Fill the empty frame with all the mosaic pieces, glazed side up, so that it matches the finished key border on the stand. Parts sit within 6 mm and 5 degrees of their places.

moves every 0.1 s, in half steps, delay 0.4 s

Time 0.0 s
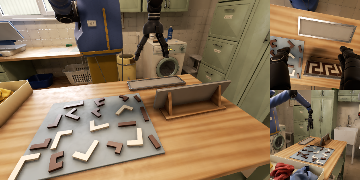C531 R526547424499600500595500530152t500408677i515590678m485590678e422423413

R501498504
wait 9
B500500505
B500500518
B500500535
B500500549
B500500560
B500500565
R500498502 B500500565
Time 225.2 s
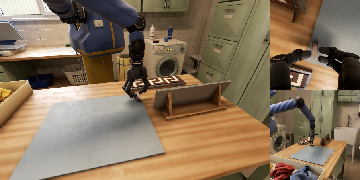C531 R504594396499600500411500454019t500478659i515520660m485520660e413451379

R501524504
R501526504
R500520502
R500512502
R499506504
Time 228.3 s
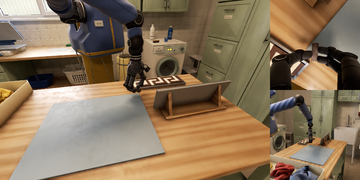C531 R503590407500600500439500421012t500482658i515517660m485517660e415445381

R490514595502434500500e549502517
R492522566502450500500
R495522545502466500500
R496520525500484500500
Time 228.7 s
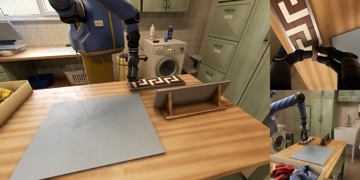C531 R499588434500600500488500401012t500482658i515517660m485517660e424438386

R498514512
R501506504502500500500
hold
R500498502
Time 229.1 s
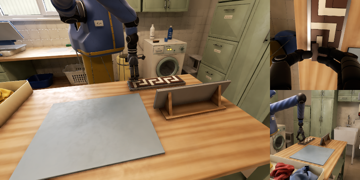C531 R498593447500600500521500402012t500482658i515517660m485517660e434439389

hold
hold
hold
R498502502498500502500
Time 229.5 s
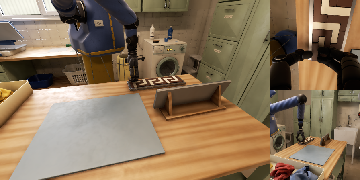C531 R498595447500600501522501402012t500482658i515517660m485517660e435441389

R498504502
R499506504
R500506502
R502506502
R502504502
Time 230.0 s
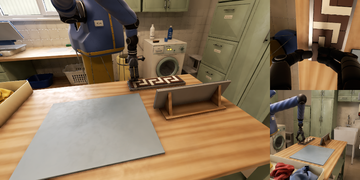C531 R497595448499600501522501402012t500482658i515517660m485517660e435441389

R502504502
R502504502
R500502502
hold
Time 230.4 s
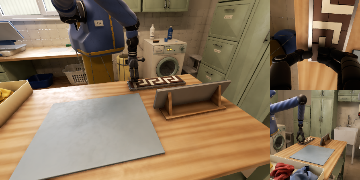C531 R497597447499600501522501402012t500482658i515517660m485517660e436443389

hold
Rt500502499i500498499m500498499
Rt500500499i500499500m500499500
R501498504t500498500i500502500m500502500
Rt500497500i500503500m500503500
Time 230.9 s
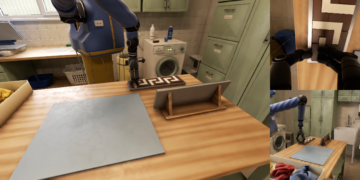C531 R498598447499600500522501402012t500482658i515517660m485517660e437444389

hold
R500498502
hold
Ri500501500
hold
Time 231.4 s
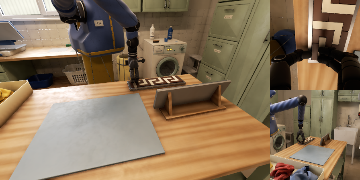C531 R498598448499600500522501402016t500480658i515518660m485518660e437444389

Rm500501500
hold
R500492502
R500480502
R499464504
R499446506e481460509
R496428511t500493500i500507500m500506500e476446514
R489416520e468438515
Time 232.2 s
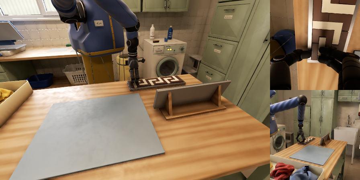C531 R498598447499600500522501402019t500478658i515520660m485520660e437443389

R480408531t500492500i500508500m500508500e464436518
R474406540t500492500i500508500m500508500e463434520
R471414547e467440521
R469432547t500491505i500509505m500510505e473452520
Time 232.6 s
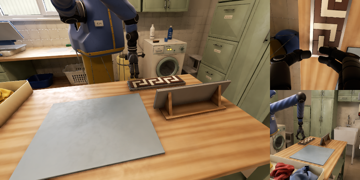C531 R497587448499600500522500402021t500478658i515521660m485521660e433435391

R475452538t500496501i500504501m500505501
R484468527t500495506i500507509m500507509
R493484517t500493510i500505508m500505508
R497494509t500493510
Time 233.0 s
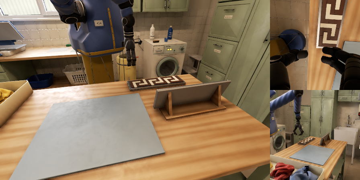C531 R492568456500600500522500402040t500468658i515531660m485530660e426420396

R499498504t500494506i500504504m500504504
Rt500498501
Rt500497501
Rt500501500
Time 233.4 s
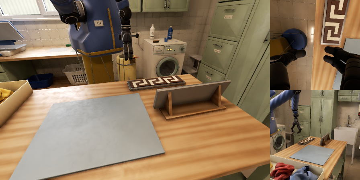C531 R488561461499600500522500402056t500461665i515539668m485539668e423414398

Rt500502499
R501498504t500502499
hold
hold
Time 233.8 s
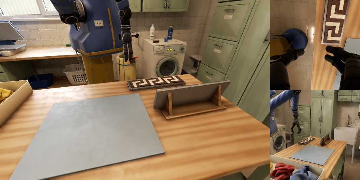C531 R487561462499600500522501402065t500455671i515542672m485542672e423414398

R501498504
hold
hold
hold
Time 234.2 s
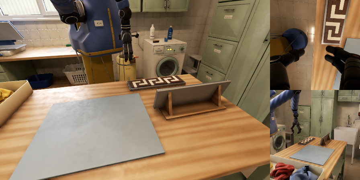C531 R487561462499600500522501402064t500456671i515542672m485543672e423414398

hold
hold
hold
hold
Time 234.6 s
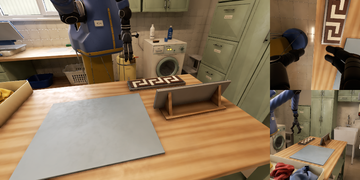C531 R488561462499600500522501402064t500456671i515542672m485543672e423414398

hold
hold
hold
hold
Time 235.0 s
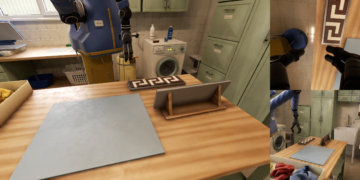C531 R488561462499600500522501402064t500456671i515542672m485543672e423414398

done
